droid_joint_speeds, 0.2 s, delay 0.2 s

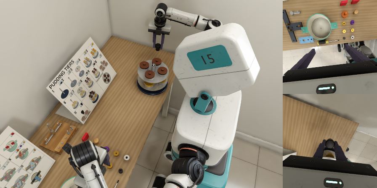R joints 124 76 -115 83 -84 98 -93, 430 -528 153, 0 -1 -100, -99 -16 0, 36. L joints 130 75 -98 110 112 -115 40, 346 379 261, 0 0 -100, 0 -100 0, 128. Torso joints 299. Base. Camera 110 541 1123, 22 -55 -80, -92 -38 1

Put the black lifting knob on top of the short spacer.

[0.11, -0.11, 0.23, 0.53, 0.24, 0.21, 0.68, 0.79, 0.00, 0.00, 0.00, 0.00, 0.00, 0.00, 0.00, 0.00, 0.000, 0.000, 0.000, 0.00]
